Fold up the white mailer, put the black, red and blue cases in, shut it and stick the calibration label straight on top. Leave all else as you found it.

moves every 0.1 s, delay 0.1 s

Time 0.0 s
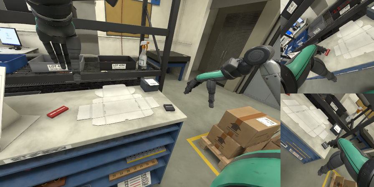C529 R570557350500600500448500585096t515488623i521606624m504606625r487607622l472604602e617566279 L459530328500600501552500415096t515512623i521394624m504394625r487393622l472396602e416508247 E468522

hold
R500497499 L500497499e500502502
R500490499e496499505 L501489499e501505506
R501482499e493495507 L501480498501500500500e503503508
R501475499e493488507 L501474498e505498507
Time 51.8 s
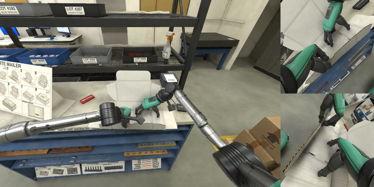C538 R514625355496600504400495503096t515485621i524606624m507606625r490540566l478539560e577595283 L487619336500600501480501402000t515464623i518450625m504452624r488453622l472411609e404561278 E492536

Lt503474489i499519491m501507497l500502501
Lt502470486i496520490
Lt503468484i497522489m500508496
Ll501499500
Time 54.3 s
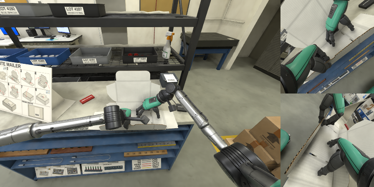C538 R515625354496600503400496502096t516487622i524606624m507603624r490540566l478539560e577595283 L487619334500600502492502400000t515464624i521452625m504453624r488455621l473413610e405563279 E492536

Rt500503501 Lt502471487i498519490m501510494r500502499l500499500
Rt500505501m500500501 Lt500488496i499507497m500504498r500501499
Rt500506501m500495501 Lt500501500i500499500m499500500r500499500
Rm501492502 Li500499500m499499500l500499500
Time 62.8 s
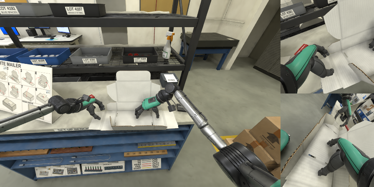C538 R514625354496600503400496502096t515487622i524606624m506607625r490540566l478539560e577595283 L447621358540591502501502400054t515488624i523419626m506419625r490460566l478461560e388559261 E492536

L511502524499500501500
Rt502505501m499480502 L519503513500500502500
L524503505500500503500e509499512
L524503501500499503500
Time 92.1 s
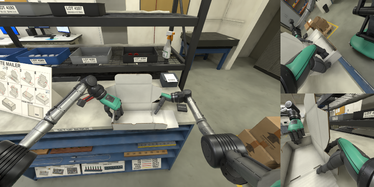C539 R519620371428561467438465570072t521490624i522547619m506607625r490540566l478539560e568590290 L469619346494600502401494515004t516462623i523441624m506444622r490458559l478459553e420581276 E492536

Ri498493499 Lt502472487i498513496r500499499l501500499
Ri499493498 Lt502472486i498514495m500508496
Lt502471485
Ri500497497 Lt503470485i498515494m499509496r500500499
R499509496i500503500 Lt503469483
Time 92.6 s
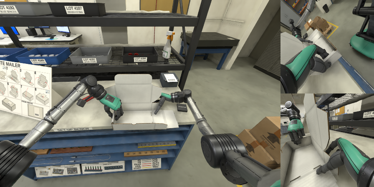C539 R519620371428561467438465570071t521489623i520543620m506607625r490540566l478539560e568590290 L469619346494600502401494515004t516461623i523441625m506444622r490457558l479459552e420581276 E492536

Ri501507501 Lt503468483i497516493m499510495
Lt503467482
Ri501499500
Ri500497499 L503501501
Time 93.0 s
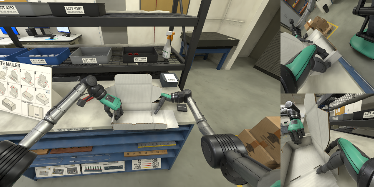C539 R519620371428561467438465570073t520490624i521549621m506607625r490540566l478539560e568590290 L469619346494600502401494515003t516461623i523441625m505444623r490458557l479459552e420581276 E492536

L503504501t503467481i498516493r500499499l500499499
Ri499497499 L503507501
Ri499496498 L503509501
L503511501
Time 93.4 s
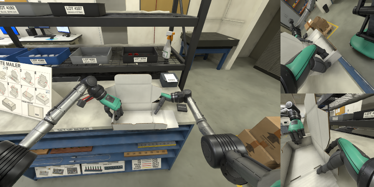C539 R519620371428561467438465570071t520490624i520546620m506607625r490540566l478539560e568590290 L469619346494600502401494515003t516461623i523441625m505444622r490457556l478458551e420581276 E492536

Ri500496497 L503513501t502468482
Ri501495497 L503514501t504467482i498517493m500510495
L503515501
L503516501
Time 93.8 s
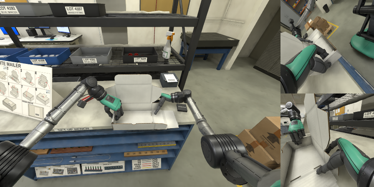C538 R519620372428561467438465570072t521489624i521545619m506607625r490540566l478539560e568590291 L469620347495600503401495515003t517462622i523442624m506445622r490457556l478458551e420581277 E492536

hold
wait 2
Lt502472487i497513495m500506497
Lt501477490i498510496m500504499
Lt500481493i498508497m500502500
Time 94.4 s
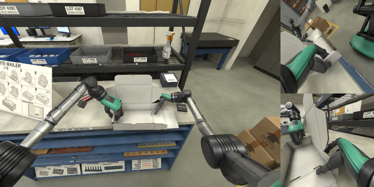C538 R519621372428561467438465570072t521488623i522545619m506607625r490540566l478539560e568591290 L469620347495600503401495515003t518462623i524443624m506445621r490457556l478458551e420581277 E492536

R499509498 L502513500t500483493i499507497m500501500
Lt499484494i499506498
Ri499501501 Lt499485495i499505499m500500501
Lt499486496
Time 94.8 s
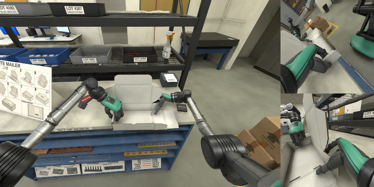C539 R519620371428561467438465570072t521488623i522545619m506607625r490540566l478539560e568591290 L469622347495600502401494515004t518463623i523443624m506445622r490457556l478458551e420582276 E492536

Lt499487496i499505499
Ri499501500 Li499504499
Ri499500500 Lt500487496
Lt500488496
Ri500499500
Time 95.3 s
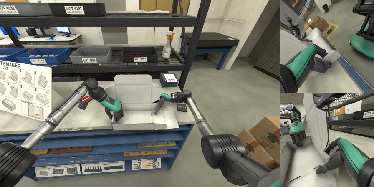C539 R519621371428561467438465570072t521489623i520546620m506607625r490540566l478539560e568591290 L469622346494600502401494515005t517463624i523442625m506444623r490457556l478458551e420582276 E492536

hold
R500501501500500500500 L500501501
Lm500500499
L500501502500500500500i500504498
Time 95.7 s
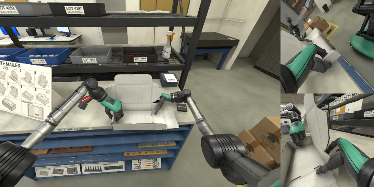C539 R519620371429562465437467570072t518489623i520545620m506607625r490540566l478539560e568590290 L469622346494600502401494515005t517463624i523442625m506444623r490457556l478458551e420582276 E492536

Ri501500499 Lt499488496i500506498m500503499
R501503500
Li499507498
R501506500 L501503500
R500510498502501502500 L502506499
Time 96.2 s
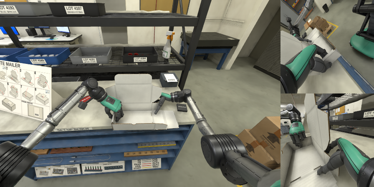C539 R519620371429561466437466570073t518488623i521545619m506607625r490540566l478539560e568590290 L469622346494600502401494515005t518463623i524441625m506444623r490457556l478458551e420582276 E492536

R500511498i499499500 L502507498499500499500
Ri499500501
Rt494500500
R498510497501501501500 Lt501487496i500504499
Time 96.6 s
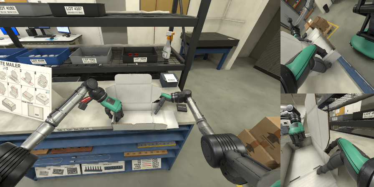C539 R519620372428561467438465570072t520489624i520545620m506607625r490540566l478539560e567590291 L469623346495600502401495515005t517464624i523443625m506445623r490457556l478458551e420582276 E492536

R498510497t493499499
hold
R500500501500500500500 L500500501500500500500
Rt494499500i500500499
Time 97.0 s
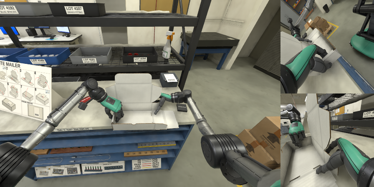C539 R519621371428561467438465570071t522489623i520545620m506607625r490540566l478539560e568590290 L469623346495600502401495515005t517464624i524443625m506445623r490457556l478458551e420582276 E492536

hold
Li499506498
hold
R500503499 L500502500
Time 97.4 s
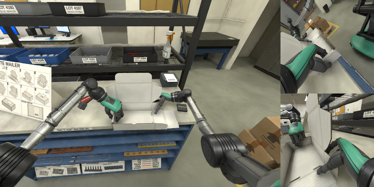C539 R519620371428561466438466570072t519489624i520545619m506607625r490540566l478539560e568590290 L469622346495600502401495515005t518463624i524442625m506444623r490457556l478458551e420582275 E492536

R499507497501501501500 L500505499499500500500
R499509496 L500507498
R499509496501501501500 L500507498499501501500
Ri500498500
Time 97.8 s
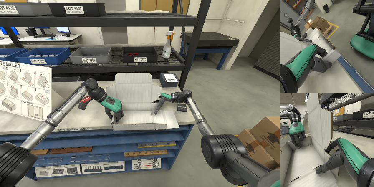C539 R519620371428561467438465570072t521489624i520546619m506607625r490540566l478539560e568591290 L469623346495600502401495514005t518463624i524442625m506444623r490457556l478458551e420582276 E492536

hold
R498507498 L500506498499500500500
Ri500497499
hold
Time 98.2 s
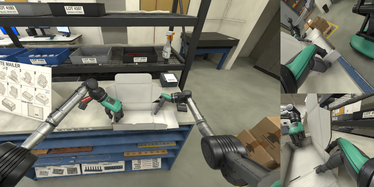C539 R519621371428561467438465570071t523490624i520546620m506607625r490540566l478539560e567591289 L469623346495600502401495515005t518463624i524442625m506445623r490457555l478458551e420582276 E492536

Ri500497498 L500508499
L500511499
L500514499
L500516498t499487496m499500500
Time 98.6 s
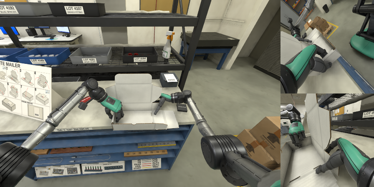C539 R519621371428561467438465571071t523490624i520545620m506607625r490540566l478539560e567591290 L469623346495600502401495515005t518463624i524442625m506445623r490456555l478458551e420582276 E492536

L499517498
L499518498
L499519498
hold
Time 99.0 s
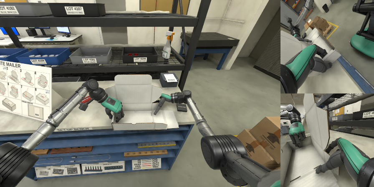C539 R519621371428561467439465570071t523490624i520545620m506607625r490540566l478539560e567591290 L470624347495600503401494515006t518465624i524444625m505445623r490457554l478458551e420582276 E492536

L498518498
hold
hold
Rt496499500i500501500 L498514499t499491497i499502499r500500502
R499506499t499500500i500501500 L499510499498499500500t500498500i500501500r500500501
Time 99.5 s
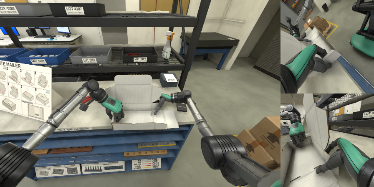C539 R519621371428561467439465570070t523490624i520545620m506607625r490540566l478539560e567591290 L470624347494600504401494516006t518465625i524444624m505445623r490457553l478458551e420582276 E492536

R499502499t500499500m500501500 L500507500t500501500i500499500m500499500
R500496499501500501500t499497499i500501500 L500503501499500499500t500501500i500498500m500498500r500500501
R501491499t498496499i500502500 L500499501t500501499i500497500m500497500r500500501
R504489499t499496499i500503501 L500494501500500500500t500501499i500497500m500497500
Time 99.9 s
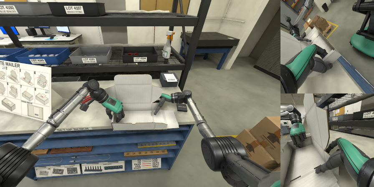C539 R519620370428561467438464570073t524489624i520547620m506607625r490540566l478539560e568592288 L470624346494600504401493515010t519468625i523443624m505444623r490457553l478458551e420582275 E492536

R513490500500500500500t497498499i501514503 L500484500t498507499i500492500m500491501r500501502l500501502
R525493501t495500500i502523505m500499500 L500474499499499500500t497512500i500487501m500485502r500502505
R539494502t494501500i502525504 L500465498498498500500t497516500i500483501m501481502r500502509l501502505
R548495502t495502500i502525502 L501463498498496500500t498516500i500482500m501481501r500501506l501501503
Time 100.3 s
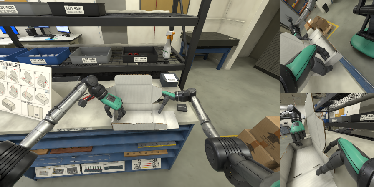C539 R526617370428561468438464570084t520487623i522565624m506607625r490540566l478539560e570592288 L470617346494600503401494515031t516477624i523431625m505431624r491459557l478459553e420581276 E492536

R553494502t497503501i501523501 L505473501499489499500t499515500i500483500m501483501l501503504
R551494500t498504501i501519500 L511487504500482498500m500490500r499500502l501502503
R534495493499504496500t499504501i500514500m500498500 L513498505500480498500m500496500
R514495485498509493500t499504501i500508500m500497501 L512500505500482499500r500500502
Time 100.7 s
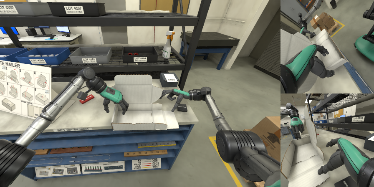C539 R546614370427561468439464570094t516491624i524594626m506607625r490540566l478539560e578586290 L473608347495600501400495497067t515494624i524412625m506412625r490460563l479462558e418580276 E492536

R501495478497512491500m500496500 L511501504500483499500r500500502l500499501
R494493474497514489500m501496500 L513500504501480499500r500500502
R488493470497516487500m501496500 L515500505501477498500r500500502l500499501
R484493466497518486500m500498500 L517502506501475498500
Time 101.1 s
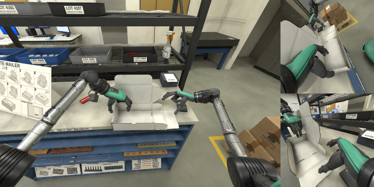C539 R546613362432570478448475582092t515494625i523600626m506602625r490540566l478539560e584597275 L478608349496600500404497471068t515495624i524412625m506412625r490460565l479461559e419582275 E492536

R483492465497519486500 L516504507501475498500
R482491465496520486500 L513518505501480499500
R481491465496519486500 L509535504501487499500
R480491466496519486500 L504543501500493500500
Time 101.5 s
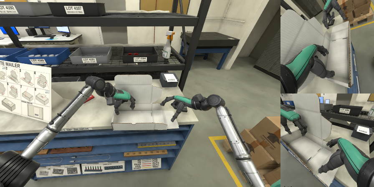C539 R540610348443582492469488594091t515494625i523600626m506600625r490540566l478539560e587605254 L484612351499600500418499443068t515495624i524412625m506412625r490460566l479461559e421586272 E492536

R481492467496519486500 L501539501
R483493470497517487500 L499529500
R487494475497514489500 L500523500
R492496485498508493500 L500514500
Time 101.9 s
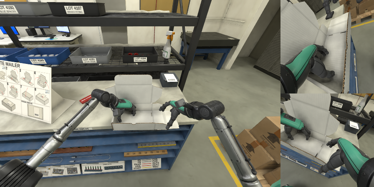C539 R534608337456590500491496599091t515494625i523600626m506600625r490540566l478539560e587606244 L485626352499600500420499440068t515495624i524412625m506412625r490460566l479461559e423591268 E492536

hold
Lm500498501
R500501503499500500500
Lm500497501
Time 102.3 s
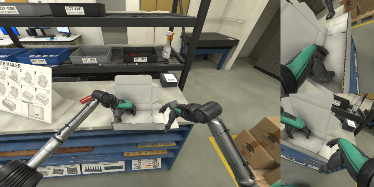C539 R532607334462592501498498600091t515494625i523600626m506600625r490540566l478539560e586607244 L485626353499600501420500440068t515496624i523413625m506413625r490460566l479461559e423591269 E492536

Li500498500
Lm500496501
Li501497500
R500500501 Lt501498500m500495501
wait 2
Lt500498501m499495502
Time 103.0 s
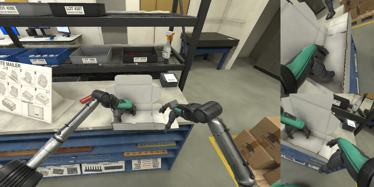C539 R532607333462592501498498600091t515494625i523600626m506600625r490540566l478539560e586607244 L485626353499600502420500440068t515495624i524412625m507413625r490460566l479461559e423591269 E492536

L499512499m499495502
Lm499494502
R499505502t500504500i500496500m500495500 Li499500500
R498517502t500509500i500491500m500489500 L498512499499500500500i499501500
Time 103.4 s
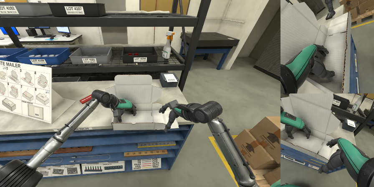C539 R532607333462592501498498600091t515494625i523599626m506600625r490540566l478539560e586607244 L485626353499600502420500440069t515495625i524410625m506413625r490460566l479461559e423591269 E492536

R498529502499500500500t500511500i500489500m500488501 Lt501498500m500493501
R500534503t500510499i500490499m500488500 Li500501500
R502530508t500510500i500490500m500495500 Lm500493501
R506519518t500504500i500495500m500495500 Lm500493501
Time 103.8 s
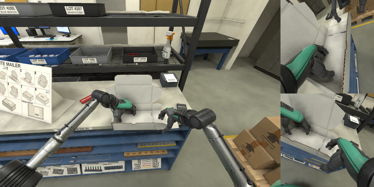C539 R532616334462592500498499600066t515505625i523587625m506587626r490540566l478539560e585607240 L485626353499600502420500440068t515495624i523411625m506412625r490460566l479461559e423591269 E492536

R506507529t500504500i500496500m500496500
R501501536t500504500m500497500l501500499 Lm500492501
R491500537t500499500i500499500l501500500
R480500533t500505500i500497500m500497500l500500499
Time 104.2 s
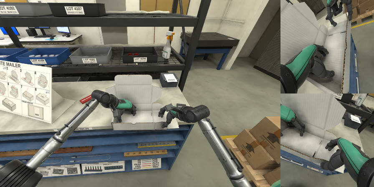C539 R534621343462592500498499600055t515511625i523581625m506581625r490540566l479539560e584607246 L485626353499600502420500440068t515494624i524411625m506412625r490460566l479461559e423591269 E492536

R472500526t501514499i500494500m500493499r500500497l500500498 Lt502499500
R466500514t501520498i500492499m500492498l501500497
R464500503t501499500i500503500m500503500r500500501l500500501
R467501492t501490500r500500502l500500502
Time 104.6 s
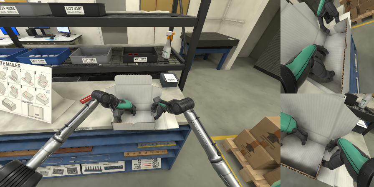C539 R522620353462592500498499600035t515524624i523574625m506574624r490540564l479539557e577608257 L485626352499600502420501440068t515495624i524411625m506412625r490460566l479461559e423591268 E492536

R475501489t501486500m501508501 Lm500491502
R487501492t501490500 Lt501500501i500501500
R500500499m500501500
R512501503m500499500
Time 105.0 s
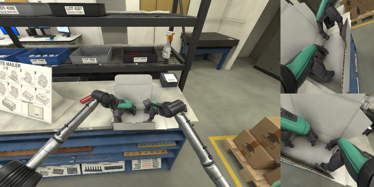C539 R514620350462592501498499600056t515511624i523581625m507582625r490540566l479539560e572609256 L485626353500600502420501440067t515494624i524412625m506412625r490460566l479461559e423592268 E492536

R524501504 Lm500491501
R535501505500500501500t500499500
R542500506t500500501
R546500508499500502500t500503500
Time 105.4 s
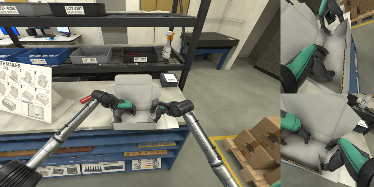C539 R524620351461592501498498600057t515508624i523581625m507581625r490540566l479539560e577608255 L485626353499600502420501440067t515494625i524412625m506412626r490460566l479461559e423591269 E492536

R545500508t500504500 Lt501501500
R541500509
R532501514500500501500
R519501526 Lm500490501
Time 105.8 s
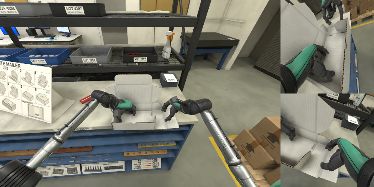C539 R539620353460592500498499600054t515512624i523581625m507581625r490540566l479539560e586606253 L485626353499600502420501440068t515494625i524412625m506412625r490460566l479461559e423591269 E492536

R508501535
R500500536
R493501527500500499500
R484501515500500498500 Lt501501499
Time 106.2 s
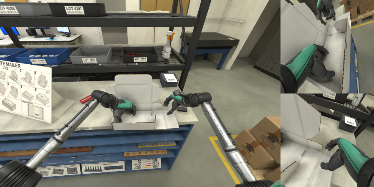C539 R544620365459591500498499600054t515512624i523581625m507581625r490540566l479539560e586603261 L485626353499600502420501440068t515495625i524412625m506411625r490460566l479461559e423591268 E492536

R477502506
R476503501500500498500
R481503496500500498500
R492502487
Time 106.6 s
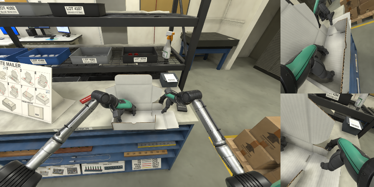C539 R536620367461592500497499600054t515512624i523581625m507581625r490540566l479539560e581603266 L485626353500600502420501440068t515495624i524412625m506411625r490460566l479461559e423592268 E492536

R499502478 Lt501501501m500491501
R500501472
R494501471500500500500
R486502473 Lm500492501
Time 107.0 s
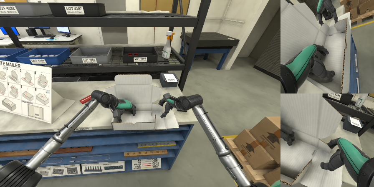C539 R534621358462592501498499600054t515512624i523582625m507581625r490540566l479539560e582605260 L485626353500600502420501440069t515495624i524412625m506410625r490460566l479461559e423592268 E492536

R479502477501500500500
R476502483505500500500i501497500
R475502490509500500500 Lm500493500
R474501497512499500500i501497500
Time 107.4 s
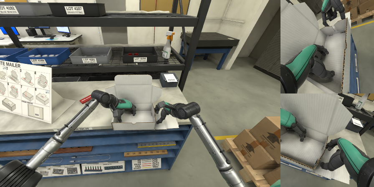C539 R527621349462592505498494600054t515512624i524582625m507581625r490540566l479539560e581608251 L485626353500600502420501440069t515495624i524412625m506410625r490460566l479461559e423592268 E492536

R473501503511499500500 Lm500493501
R474500510i500499500 L499512499t501501501m500495501
R479501513502500501500 Li500499500
Rt501500500i500501500 Lm500496501
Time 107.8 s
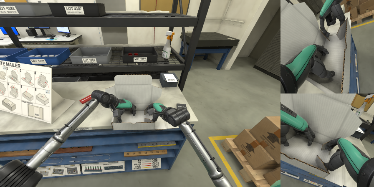C539 R517621351462591516498482598052t514513624i524579625m507581625r490540566l479539560e576610248 L485626353499600502420500440070t515495625i524412625m506409625r490460566l479461559e423591269 E492536

R501501503 Lt501503500
R517500499499500501500t501500500i500502500 Lt500496500i500503500m500502500
R532499496498500502500i500501500 Lt501489500i500507501m500506500r500500497l500500498
R545499491497500502500i500501500 Lt501482499i500509500m500509499
